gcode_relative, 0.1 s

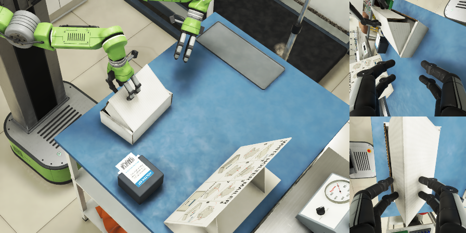R 492 0 149, 18 1 -98, 98 2 18, 53, tips 18 -37 146, 18 31 146, -18 32 146, -18 -29 145. L 548 260 151, 21 -71 -67, -42 55 -72, 54, tips 19 35 146, 18 -35 147, -18 -35 147, -18 34 146. Base. Camera 1182 -739 1581, -29 45 -84, 78 62 7

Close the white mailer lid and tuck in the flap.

T1 G91 G1 X-0.4 Y-0.1 Z-1.4 A0.0 B-1.9 C0.0 S39.2
T2 G91 G1 X0.0 Y0.0 Z0.0 A0.0 B0.0 C0.0 S53.8
